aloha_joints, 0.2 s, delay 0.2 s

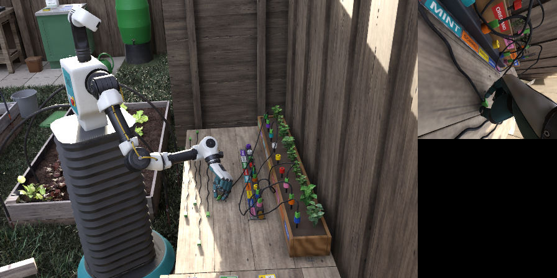R joints 0 35 85 -12 -91 50, 308 -584 15, -47 -24 -85, 46 -89 0, 11, tips 15 28 124, 15 65 125, 6 44 74, -10 40 66, -22 39 59. Torso joints 420. Base. Camera -424 -1849 1066, 43 77 -47, 86 -51 -6
[0.000, 0.616, 1.490, -0.205, -1.586, 0.875, 0.11, 0.015, 0.028, 0.124, 0.015, 0.065, 0.125, 0.006, 0.044, 0.074, -0.010, 0.040, 0.066, -0.022, 0.039, 0.059, 0.420, 0.000, 0.000, 0.000]

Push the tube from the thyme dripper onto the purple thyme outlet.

[-0.009, 0.624, 1.496, -0.198, -1.586, 0.880, 0.02, 0.015, 0.034, 0.124, 0.016, 0.056, 0.126, 0.006, 0.044, 0.074, -0.010, 0.041, 0.066, -0.021, 0.039, 0.059, 0.420, 0.000, 0.000, 0.000]
